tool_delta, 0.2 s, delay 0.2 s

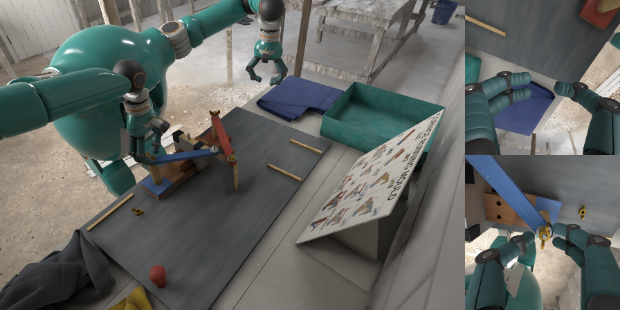R -234 535 595, 0 100 0, -40 0 -92, 24, tips 0 -20 144, 12 21 146, -12 22 146. L 104 482 889, -1 100 -1, -96 -1 28, 28, tips 0 24 129, 12 -22 131, -12 -22 131. Base. Camera 686, -1 67 74, 100 2 0

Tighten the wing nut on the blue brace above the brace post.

R500500500500499501485t500511498i500490499m500491499 L500500500500500500501t500500500i500500500m500500500 B500500500
